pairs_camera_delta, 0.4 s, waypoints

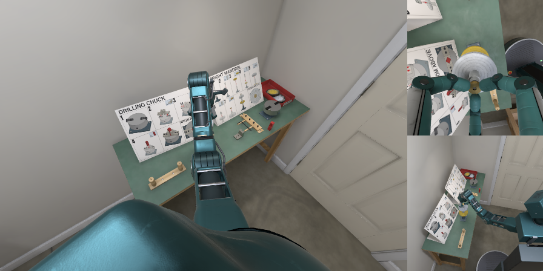R -1 -84 769, 0 61 79, -20 78 -60, 18, tips 0 -18 135, 14 8 136, -16 9 136. Base. Head 46 52. Camera 825, 0 -61 -79

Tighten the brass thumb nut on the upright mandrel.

position x=+0 y=+1 z=+1 rotation rx=+0.0 ry=+14.0 rz=+18.2 grip=-15 thumb thumb_x=+0 thumb_y=+2 thumb_z=-1 index index_x=-4 index_y=-3 index_z=-2 middle middle_x=+3 middle_y=-2 middle_z=-2 | base forward=+0 left=+0 turn_left=+0.0
